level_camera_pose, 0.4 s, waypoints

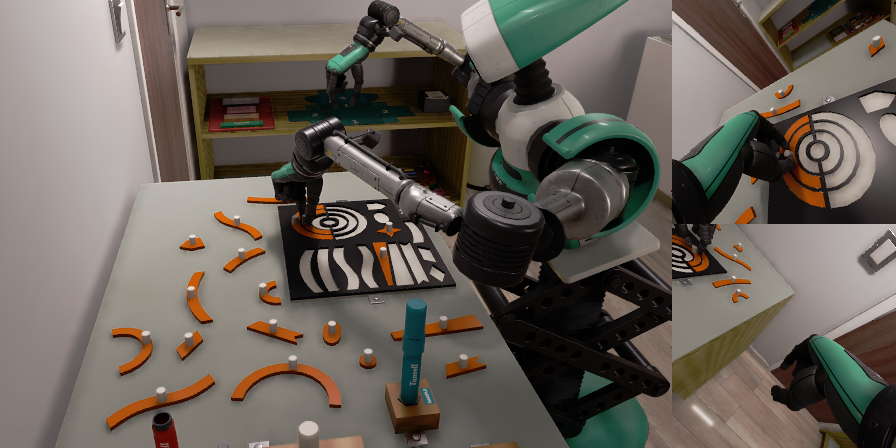R 21 435 1393, 0 100 0, -92 0 -39, 15, tips 15 25 124, 15 68 125, 6 44 74, -9 40 65, -21 39 59. L -56 520 983, 0 100 4, 44 4 -90, 6, tips 15 -32 124, 16 -62 126, 7 -45 64, -10 -41 58, -22 -41 52. Base. Camera 550, 0 48 88, 100 0 0
R505609598500600500408500461015t500500500i500500500m500500500r500500500l500500500 L486630496500600504544504410006t500500500i500500500m500500500r500500500l500500500 B500500500

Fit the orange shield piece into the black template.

R505609598500600500408500461016r500499500 L486630496500600504544504410016t500507500i499493500m500503507r500501505l501502505
